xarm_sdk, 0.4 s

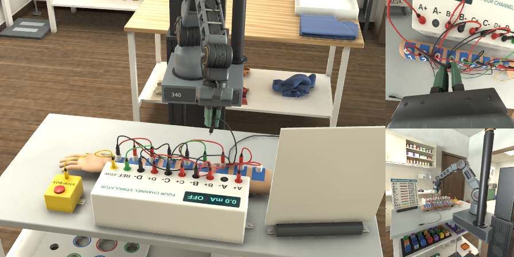R 607 111 235, 37 -4 -93, 27 -95 15, 10. Base. Camera 1871 183 1035, -83 -8 -54, -10 99 0
arm.set_servo_cartesian([606.8, 110.6, 234.9, 171.1, -20.1, 19.1])
arm.set_gripper_position(93)
base.move(0.0, 0.0, 0.0)

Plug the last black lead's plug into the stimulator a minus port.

arm.set_servo_cartesian([688.5, 151.2, 203.9, 178.4, -30.7, 8.3])
arm.set_gripper_position(1)
